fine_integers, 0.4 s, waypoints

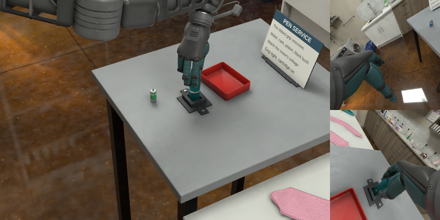R 442 -588 80, -4 -2 -100, -93 -37 4, 29, tips 15 25 125, 24 69 126, 7 68 126, -10 40 66. L 381 -77 137, 0 0 -100, -100 0 0, 96, tips 15 12 123, 21 -106 124, 4 -106 125, -13 -107 122. Camera -370 -1308 916, 53 54 -66, 71 -70 -1
44245,-58815,8022,25756,-17396,-330,2863,1487,2479,12450,2391,6889,12556,669,6794,12568,-990,4009,6555,38128,-7722,13708,-22219,22210,3,9600,1504,1196,12309,2111,-10564,12424,396,-10617,12530,-1255,-10689,12155

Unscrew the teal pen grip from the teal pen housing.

44214,-58867,8017,25765,-17389,-325,704,1491,3035,12450,2311,6347,12484,674,6286,12508,-990,4001,6554,38140,-7736,13773,-22172,22256,3,9600,1504,1196,12309,2111,-10564,12424,396,-10617,12530,-1255,-10689,12155
